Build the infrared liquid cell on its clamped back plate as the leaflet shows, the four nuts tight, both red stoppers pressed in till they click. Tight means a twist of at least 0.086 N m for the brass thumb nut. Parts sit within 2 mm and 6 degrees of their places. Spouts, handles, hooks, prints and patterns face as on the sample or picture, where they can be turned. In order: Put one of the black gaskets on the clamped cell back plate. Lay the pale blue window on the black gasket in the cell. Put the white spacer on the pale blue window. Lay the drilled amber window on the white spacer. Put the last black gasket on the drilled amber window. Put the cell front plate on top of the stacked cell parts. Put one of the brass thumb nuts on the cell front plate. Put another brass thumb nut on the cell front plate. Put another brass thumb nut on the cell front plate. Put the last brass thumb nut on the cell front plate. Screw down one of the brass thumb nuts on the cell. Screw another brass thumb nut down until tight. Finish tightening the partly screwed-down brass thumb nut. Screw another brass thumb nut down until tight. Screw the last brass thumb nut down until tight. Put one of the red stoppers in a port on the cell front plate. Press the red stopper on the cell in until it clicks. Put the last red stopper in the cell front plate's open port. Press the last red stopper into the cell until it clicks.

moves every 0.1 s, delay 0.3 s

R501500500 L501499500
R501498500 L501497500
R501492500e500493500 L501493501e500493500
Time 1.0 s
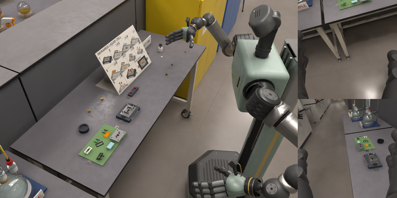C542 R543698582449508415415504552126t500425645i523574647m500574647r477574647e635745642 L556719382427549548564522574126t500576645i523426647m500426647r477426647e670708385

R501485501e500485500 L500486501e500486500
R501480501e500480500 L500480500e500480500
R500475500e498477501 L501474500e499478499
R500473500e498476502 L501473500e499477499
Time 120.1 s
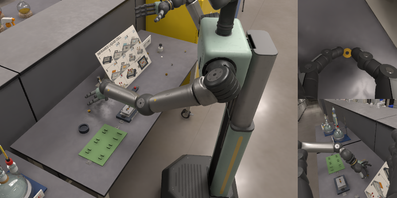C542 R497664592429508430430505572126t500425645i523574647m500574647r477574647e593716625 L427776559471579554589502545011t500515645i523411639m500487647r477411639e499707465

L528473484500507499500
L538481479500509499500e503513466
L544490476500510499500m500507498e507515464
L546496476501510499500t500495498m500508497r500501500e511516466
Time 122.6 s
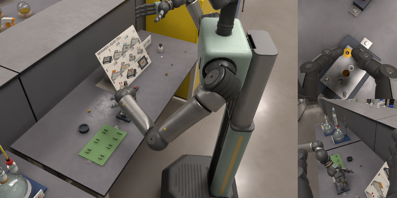C542 R497664592429508430430505572126t500425645i523574647m500574647r477574647e593716625 L468769538489579560599503514011t500515645i523409638m500487647r477410638e511723429

hold
Ri500502499r500502499
Ri500510496r500510496
Ri500517491r500517491
Ri500516491r500516491
Ri500516490r500516490
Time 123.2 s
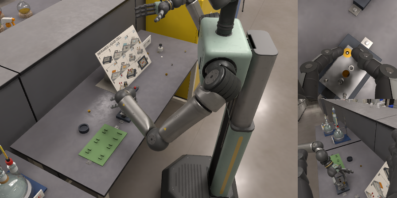C542 R497664592429508430430505572126t500425645i523575646m500574647r477575646e593716625 L468769538489579560599503514011t500515645i523409638m500487647r477410638e511724429

Ri500515489r500515489
hold
hold
hold
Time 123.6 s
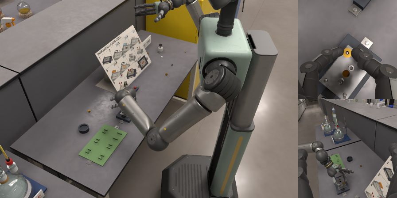C542 R497664592429508430430505572126t500424645i523594636m500574647r477594636e593716625 L468769538489579560599503514011t500515645i523409638m500487647r477410638e511724429

R505498502t500504500m500497500e505497501 Lt500498499m500503499
R508498505t500507500m500493500e510495502 Lt500499500m500501500
R509498506t500510500m500490500e512494502 Lt500501500m500499500
R508497505t500511500m500490500e511495501 L501498499m500499500
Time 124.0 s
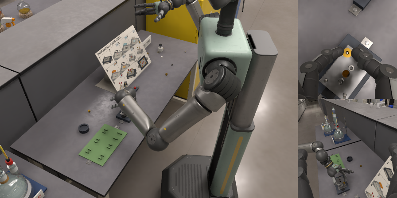C542 R498664592429508430430505572126t500425645i523602629m500573647r477602629e594715626 L468769538489579560599503514011t500515645i523409638m500487647r477410638e511723429

R505498503t500510500m500490500 Lt500502500m500499500
Rt500508500m500489500 L500496499500500501500t500499500m500501500
Rt500506499m500489499 L500491499500501502500t500502500m500498500
Rt500505499m500489499 L501485498499504504500i500498499r500498499
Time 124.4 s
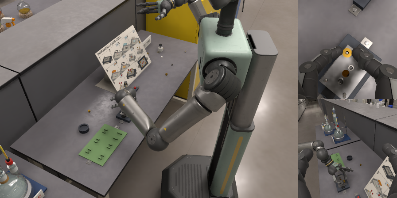C542 R500663595429508430430504572109t500436645i523602629m500562647r477602629e598714626 L468769538489579560599503514014t500516645i523409638m500485647r477410638e511724429

Rt500506500m500490500 L500483494496513510500i500493495r500493495
Rt500507500m500489500 L499484488494521518500i500492494m500499499r500491494
Rt500509500m500489500 L498487482492528523500i500492494r500491493
Rt500509500m500488500 L499491478491531524500i500494496r500494495
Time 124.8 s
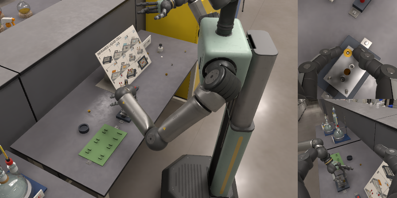C542 R500664595429508430430505572089t500443645i523602629m500549646r477602629e598714626 L468765537488580559599508509016t500518645i523408637m500484647r477409638e510722429

Rt500509499m500488500 L498492476490533525500i500496497
Rt500509499m500488500 L498494477490533525500i500498498r500496496
Rt500509500m500488500 L497494477489534525500r500496496
Rt500509500m500488500 L498496477488534524500i500499499e491479484
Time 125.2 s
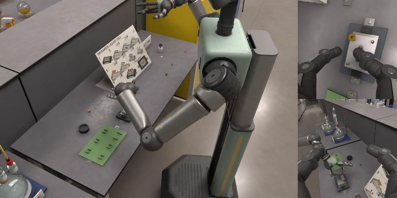C542 R500664595429508430430505572068t500451645i523602629m500537646r477602629e598714626 L467760529484582554585539466017t500518645i523399630m500483646r477401632e505716423

Rt500510500m500495500 L497496477487534523500
Rt500511500m500495500 L497496477487535523500
Rt500512500m500497500 L498497478487535522500
Rt500512500 L498497478486535521500r500496496
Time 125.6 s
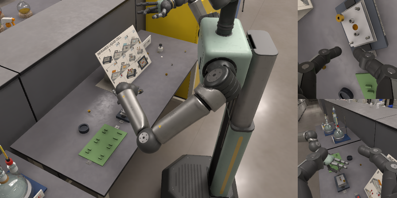C542 R500664595429508430430505572043t500462645i523602629m500522647r477602629e598714626 L466758518478585547531552421017t500518645i523398629m500483646r477402633e501706413

Rm500499500 L498497478485535520500
Rt500509498i500498502m500484495r500498502 L498496479485535519500
Rt500501500i500501500m500499500r500501500 L497496479485535519500
Rt500502500 L498497478485535519500r500496496
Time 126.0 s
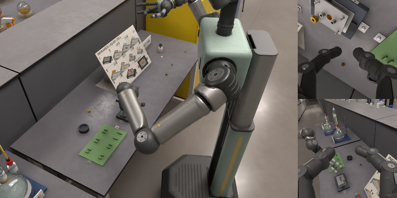C542 R500664595429508430430505572029t500473645i523602629m500520647r477602629e598714626 L465758510475587542478537410017t500518645i523398629m500483646r477402633e500701408

Rt500502501m500507502 L498497478484536518500
L498497479483536517500
L498497479483536516500r500494494
L498497479482535515500
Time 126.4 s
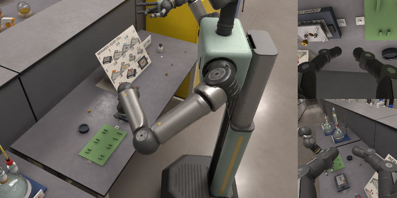C542 R500664595429508430430505572022t500477644i523602629m500516646r477602629e598714626 L463757501470588536428503431017t500518645i523398629m500483646r477402633e500694403

L498496478482536515500
L498497478482536514500r500496496
L498497478481536514500
L498497478480536513500
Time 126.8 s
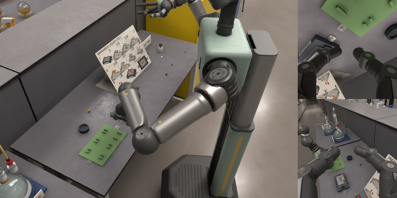C542 R500664595429508430430505572022t500479645i523601630m500518646r477601630e598714626 L462755492466590529406471480017t500518645i523398629m500483646r477401632e500688399

L498497478480537512500e501485492
L497497477479537512500
L498497477479536511500r500496496
L498497476479536510500
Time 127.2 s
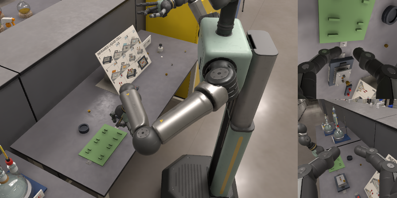C542 R501664595429508430430505572022t500479645i523601631m500518646r477601631e598714626 L461754482462590522420456541017t500518645i523398629m500483646r477401633e500683395

L497496476479535508500
L498497476478535508500
L498497478480533507500r500496496
L499497480482528505500
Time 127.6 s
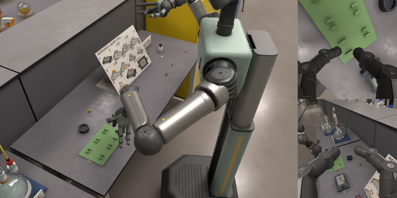C542 R500664595429508430430505572022t500479645i523601631m500518646r477601630e598714626 L459753472458589515462468587017t500518645i523398629m500483646r477402633e502677390

L498497484487520504500
L499498488491513503500
L500499494496506501500r500496496
L501499498499502500500
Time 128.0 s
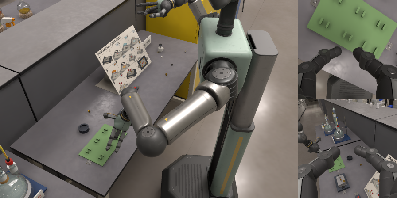C542 R501664595429508430430505572022t500479645i523601631m500518646r477601631e598714626 L458752463455589509508494600017t500518645i523398629m500483646r477402633e504673386

Lr500494494
hold
hold
Lr500496496
L501500500
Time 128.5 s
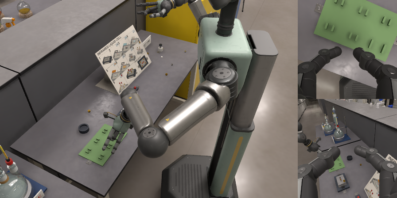C542 R500664595429508430430505572022t500479645i523601631m500518646r477601631e598714626 L458752461454589507516500599017t500518645i523398629m500483646r477401632e506673385

L501501500
hold
hold
Lr500496496
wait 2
R500499498501500501500
R499500497503500502500 Lr500496496
R497501496505499502500
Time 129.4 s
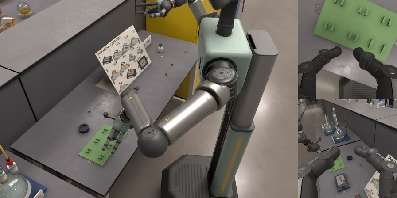C542 R500664595429508430430505572022t500479645i523601631m500518646r477601631e598714626 L458752461454589507516500599017t500518645i523398629m500483646r477402633e505673385

R495501494506499503500
R493502493508498505500e492497505
R492504491510498506500e490497505 Lr500496496
R490504490512498507500e491495506
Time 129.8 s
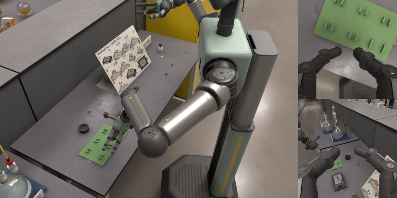C542 R499664594429510430429498571022t500479645i523601631m500519646r477601631e598712627 L458752461454589507516500599017t500518645i523398629m500483646r477402633e505673385

R489505488514497508500e491493507
R488506487516497509500e489492508 L501499499
R488508486517497509500e489492508 Lr500496496
R487509485519495510500e488491510
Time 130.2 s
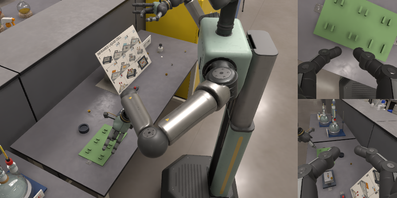C542 R495666590431514429428481567022t500479645i523601631m500519646r477601631e595711629 L458752461454589507516500599017t500518645i523398629m500483646r477402633e505673385

R487510484520494511500e487489510
R487511484522494512500e488488510
R487513484524494513500e488486510
R487514484525493514500e487485510 Lr500496496
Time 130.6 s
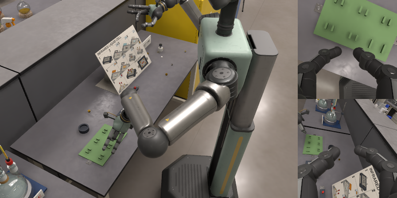C542 R489670584433523429429454553022t500479645i523601631m500519646r477601631e590708632 L458752461454589507516500599017t500518645i523398629m500483646r477403634e505673385

R488516484527491515500e486485509
R489518485528490515500e486484509
R490520487529489515500e488481510
R491521488531488515500e488480510 Lr500496497
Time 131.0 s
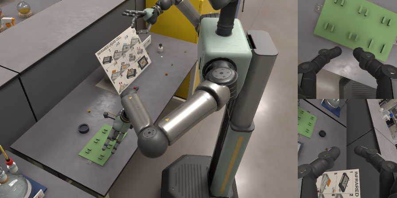C542 R483677577435534432437426523022t500479645i523601631m500519646r477601631e584702637 L458752461454589507516500599017t500518645i523398629m500483646r477403634e505673385

R492522490533487516500e487479509
R494523493533486515500e489478509
R495526496534484515500e490478508 Lr500496496
R497527498534483514500e491478507
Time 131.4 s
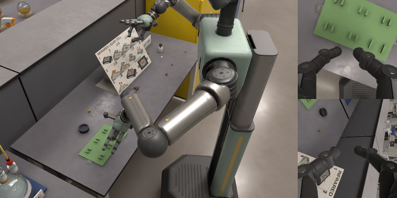C542 R478686572437548439457413476022t500479645i523601631m500519646r477601631e579695640 L458752461454589507516500599017t500518645i523398629m500483646r477402634e505673385

R500528501534481513500e492478506 Lr500496497
R502529503534480511500e494476507
R504530506533479510500e495477505
R506530508532478509500 Lr500499499
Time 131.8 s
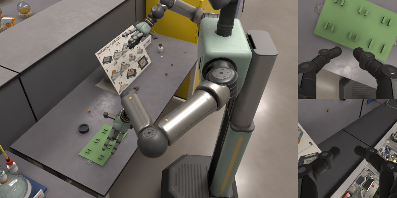C542 R475698571438562451488431428022t500479645i523601631m500519646r477601631e574686644 L458752461454589507516500599017t500518645i523398629m500483646r477401632e505673385

R509532510532477507500e498481504
R511531512531477506500e498478503
R514531515531476504500e499480503
R516530518530476503500e500484501
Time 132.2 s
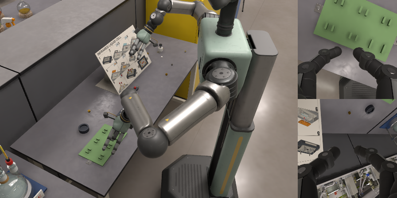C542 R477712574442573465524474406022t500479645i523601631m500519646r477601631e573677646 L458752461454589507516500599017t500518645i523398629m500483646r477397629e505673385

R518530521529475501500e502487501
R520529522528476500500e504488502
R521526524527476499500e505489501
R523524525525477497500
